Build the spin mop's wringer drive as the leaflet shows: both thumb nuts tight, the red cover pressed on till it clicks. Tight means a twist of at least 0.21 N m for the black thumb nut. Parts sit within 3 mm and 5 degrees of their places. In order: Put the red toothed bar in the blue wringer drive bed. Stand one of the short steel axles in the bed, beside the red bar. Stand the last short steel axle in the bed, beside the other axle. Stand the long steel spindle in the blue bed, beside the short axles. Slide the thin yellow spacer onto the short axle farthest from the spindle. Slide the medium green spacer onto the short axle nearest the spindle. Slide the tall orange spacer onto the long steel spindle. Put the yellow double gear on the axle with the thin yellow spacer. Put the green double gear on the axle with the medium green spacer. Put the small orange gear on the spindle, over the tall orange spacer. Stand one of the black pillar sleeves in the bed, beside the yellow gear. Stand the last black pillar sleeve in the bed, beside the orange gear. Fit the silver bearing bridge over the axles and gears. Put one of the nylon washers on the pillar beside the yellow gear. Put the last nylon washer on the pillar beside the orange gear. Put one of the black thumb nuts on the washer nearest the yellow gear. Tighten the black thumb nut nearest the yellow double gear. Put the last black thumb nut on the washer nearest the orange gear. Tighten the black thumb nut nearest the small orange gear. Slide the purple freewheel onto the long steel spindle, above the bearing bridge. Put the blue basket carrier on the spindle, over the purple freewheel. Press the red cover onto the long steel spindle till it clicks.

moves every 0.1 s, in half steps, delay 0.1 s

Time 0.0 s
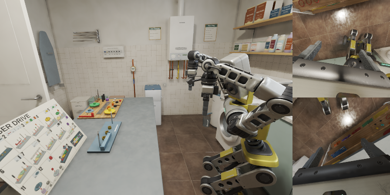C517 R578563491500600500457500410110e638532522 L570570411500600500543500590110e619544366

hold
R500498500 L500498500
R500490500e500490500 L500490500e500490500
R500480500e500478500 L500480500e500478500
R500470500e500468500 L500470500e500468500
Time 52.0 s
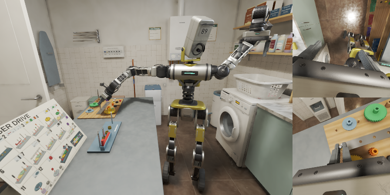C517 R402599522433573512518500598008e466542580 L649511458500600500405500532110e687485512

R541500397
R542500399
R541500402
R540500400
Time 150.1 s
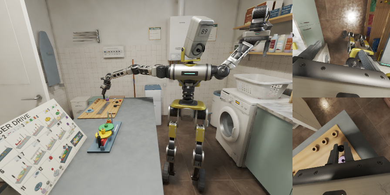C517 R384604616457588520543500590015e477540594 L649511458500600500405500532110e687485512

R515420450e522450519
R519436426e521454515
R519452409e516458506
R520466402e506468498
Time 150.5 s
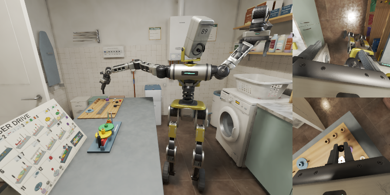C517 R387588604456588521543500590015e481529598 L649511458500600500405500532110e687485512

R523476399
R531482401
R540486403
R546490406
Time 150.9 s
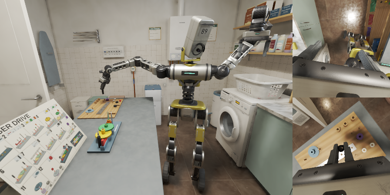C517 R393583582456588521543500590015e483522597 L649511458500600500405500532110e687485512

R550494408
R552496407e495494492
R547498403
R540498400
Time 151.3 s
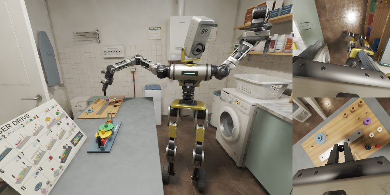C517 R404581562456588520543500590015e483518596 L649511458500600500405500532110e687485512

R536500401
R536502401
R537502400
R537500400
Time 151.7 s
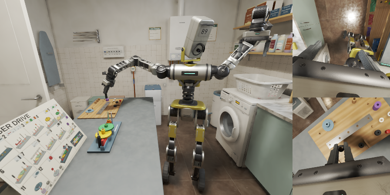C517 R412581540456588520543500590015e476520589 L649511458500600500405500532110e687485512

R536500401
R536502401
R537502400
R537502400
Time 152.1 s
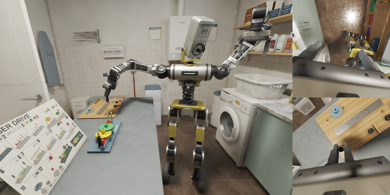C517 R420581519456588520543500590015e467527578 L649511458500600500405500532110e687485512

R537502402
R536502401
R537502400e482566395
R537504402
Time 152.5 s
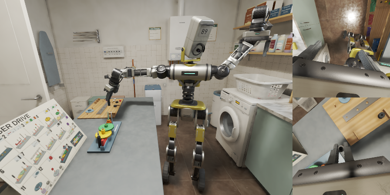C517 R428582497457588520543500590015e459543560 L649511458500600500405500532110e687485512

R532506413
R525510432e502512430
R514506462
R504500488
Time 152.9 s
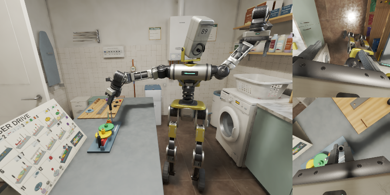C517 R434583480456588521543500590015e459551540 L649511458500600500405500532110e687485512

R500500500
hold
R500502500
R500508500
R500514500
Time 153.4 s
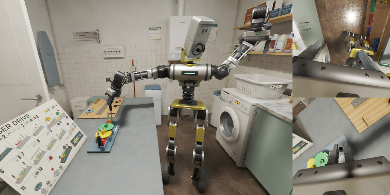C517 R434583480457588520543500591015e459551539 L649511458500600500405500532110e687485512

R500514500
R500510500
R500510500
R500510500
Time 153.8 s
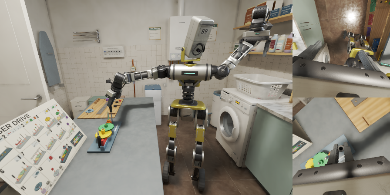C517 R434586480456588520543500590015e459551539 L649511458500600500405500532110e687485512

hold
R501502502
hold
R500500500
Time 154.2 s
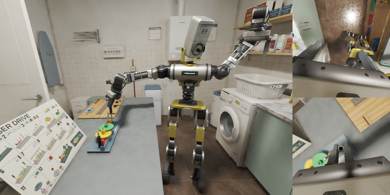C517 R434587480456588520543500591015e459552540 L649511458500600500405500532110e687485512

R500504500
R500526500
R500552500
R500564500
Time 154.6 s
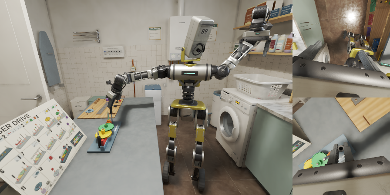C517 R434589480456588520543500591015e459552540 L649511458500600500405500532110e687485512

R500568500
R500564500
R500560500
R500542500
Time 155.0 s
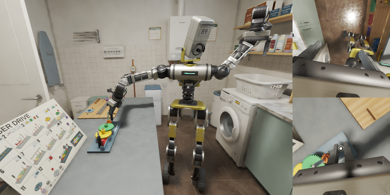C517 R434603480457588520543500590015e459556541 L649511458500600500405500532110e687485512

R500520500
hold
hold
hold
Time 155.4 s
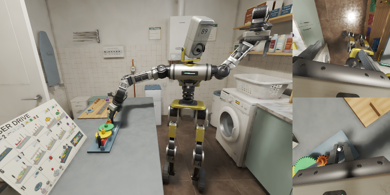C517 R434609480456588520543500590015e460557541 L649511458500600500405500532110e687485512

R500502500500500500538
hold
hold
hold
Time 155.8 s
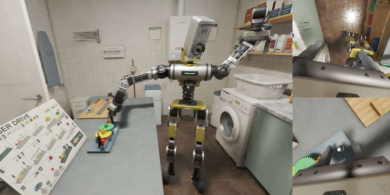C517 R434609480456588520543500590053e460557541 L649511458500600500405500532110e687485512

R502474499
R500432500
R491420515500488496500
R477448546498466489500
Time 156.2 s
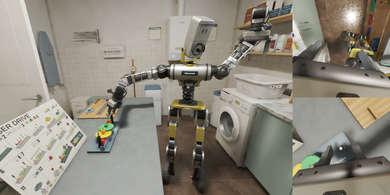C517 R434600480456588520542500591053e459556541 L649511458500600500405500532110e687485512

R463478572497448488500
R458494587497438485500
R459500591498434482500
R459500591500432481500
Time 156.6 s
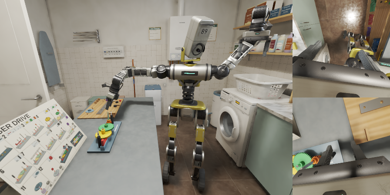C517 R426595496461592502503499600053e460542562 L649511458500600500405500532110e687485512

R458500594502434482500e541430578
R457500595504434483500e536456560
R458500594506432484500e528476544
R459500595510432486500e517490527
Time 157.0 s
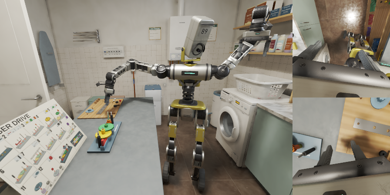C517 R417596516476596488456500590053e468527580 L649511458500600500405500532110e687485512

R459502598511432488500
R458504601511430488500
R460508600514430489500
R460518597516432492500
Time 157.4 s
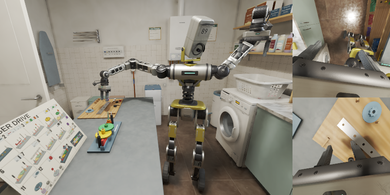C517 R408596538492599488418500557053e471526584 L649511458500600500405500532110e688485512

R462536592516436495500
R465556582517440496500
R473570561513452499500
R484572534509470499500
